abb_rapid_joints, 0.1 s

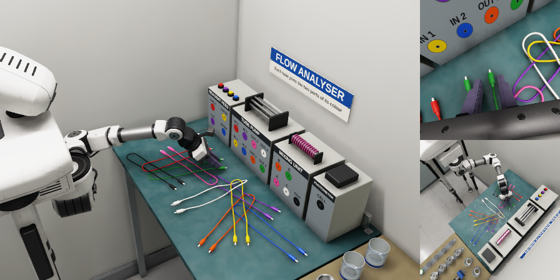R joints -80 77 82 119 110 63 -18, 778 106 39, 62 -23 -75, -34 -94 0, 27. Torso joints 573. Base. Camera 150 -954 1028, 40 71 -58, 87 -49 0
MoveAbsJ [-79.8,77.4,81.8,118.5,109.7,63.4,-18.3], vmax, fine, tool0;
g_MoveTo 27.0;
Set_torso [573.4];
Set_base [0.0,0.0,0.0];

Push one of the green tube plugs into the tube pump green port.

MoveAbsJ [-77.7,76.9,83.4,117.0,112.3,63.4,-20.3], vmax, fine, tool0;
Set_base [0.1,0.1,0.0];
